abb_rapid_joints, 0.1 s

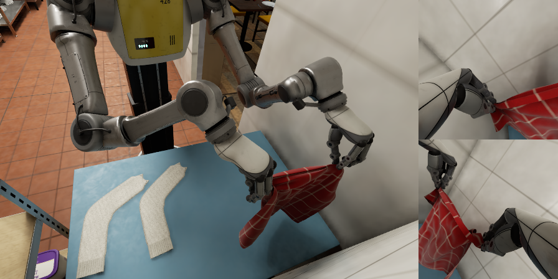R joints 52 16 -35 98 16 -77 36, 756 8 1245, 31 11 -94, 88 33 33, 0, tips 17 43 136, 26 55 136, 7 51 135, -11 51 132. L joints 44 16 -7 95 1 -83 25, 794 267 1243, 32 4 -95, -94 -13 -32, 0, tips 17 -42 135, 26 -55 135, 7 -54 136, -11 -51 132. Torso joints 929. Base. Camera 872 -219 1642, -54 38 -75, 48 87 10
T_ROB_R: MoveAbsJ [52.3,15.7,-35.0,97.8,15.8,-77.4,36.2], vmax, fine, tool0;
T_ROB_R: g_MoveTo 0.0;
T_ROB_R: Set_thumb [17.2,43.4,135.5];
T_ROB_R: Set_index [26.5,54.6,135.9];
T_ROB_R: Set_middle [6.6,50.6,135.3];
T_ROB_R: Set_ring [-11.1,51.5,131.7];
T_ROB_L: MoveAbsJ [43.7,16.5,-7.1,95.3,1.1,-83.5,25.2], vmax, fine, tool0;
T_ROB_L: g_MoveTo 0.0;
T_ROB_L: Set_thumb [17.1,-42.3,135.2];
T_ROB_L: Set_index [26.1,-54.8,135.5];
T_ROB_L: Set_middle [6.9,-54.5,136.1];
T_ROB_L: Set_ring [-11.1,-50.9,131.7];
Set_torso [929.2];
Set_base [0.0,0.0,0.0];

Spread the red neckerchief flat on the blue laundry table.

T_ROB_R: MoveAbsJ [53.3,15.5,-34.6,96.3,15.5,-76.3,36.2], vmax, fine, tool0;
T_ROB_R: Set_thumb [19.2,64.5,127.7];
T_ROB_R: Set_index [22.5,42.9,131.7];
T_ROB_R: Set_middle [6.4,46.4,132.8];
T_ROB_L: MoveAbsJ [45.0,16.6,-7.1,93.2,1.1,-81.7,25.1], vmax, fine, tool0;
T_ROB_L: Set_thumb [19.3,-61.7,127.7];
T_ROB_L: Set_index [23.2,-45.6,131.6];
T_ROB_L: Set_middle [5.8,-47.8,132.4];
Set_base [0.2,-0.2,0.0];
